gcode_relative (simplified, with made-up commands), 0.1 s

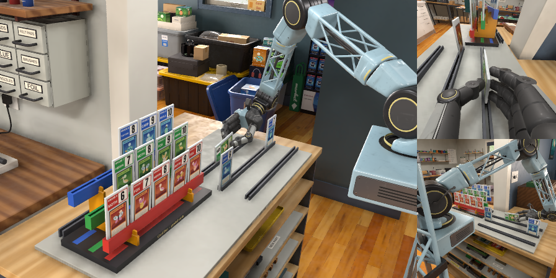R 663 -174 72, 16 90 -42, 99 -16 4, 4, tips 0 -14 176, 30 13 179, 0 13 178, -30 13 178. Base. Camera 92 1245 743, 39 -83 -40, -89 -45 5

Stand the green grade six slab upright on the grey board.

G91 G1 X0.0 Y0.0 Z0.0 A0.0 B0.0 C0.0 S14.8
M100 (thumb) 0.0 -4.1 -0.1
M100 (index) 0.0 5.2 0.1
M100 (middle) 0.0 3.3 0.0
M100 (ring) 0.0 3.3 0.1
